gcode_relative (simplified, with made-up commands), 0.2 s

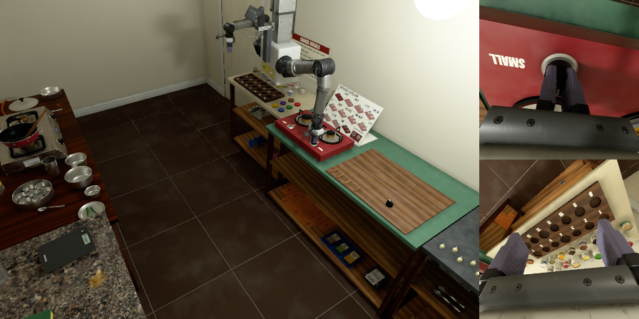R 199 -530 1138, 0 0 -100, -29 -96 0, 94. L 22 606 881, 0 0 -100, 18 -98 0, 11. Base. Camera 1133 2082 2165, -28 -72 -63, -93 37 -1

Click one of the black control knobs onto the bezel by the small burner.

T2 G91 G1 X0.0 Y0.0 Z0.0 A0.0 B0.0 C0.0 S26.3
